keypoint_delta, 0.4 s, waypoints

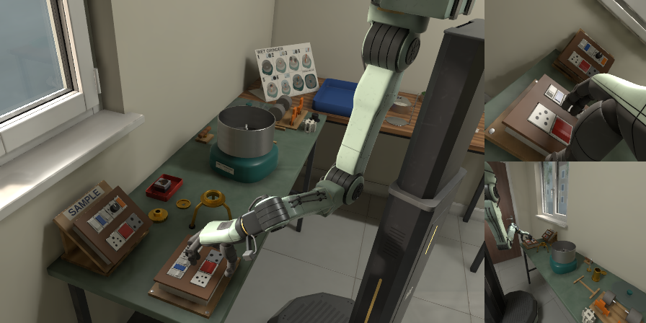R -41 798 745, -9 99 4, -92 -10 37, 80, tips 19 6 149, 30 106 149, 8 106 149, -13 49 79. Base. Camera 1700, 3 53 85, 100 -5 0

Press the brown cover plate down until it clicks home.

R501526500502500499494497502t500499500i500500500m500500500r500500500
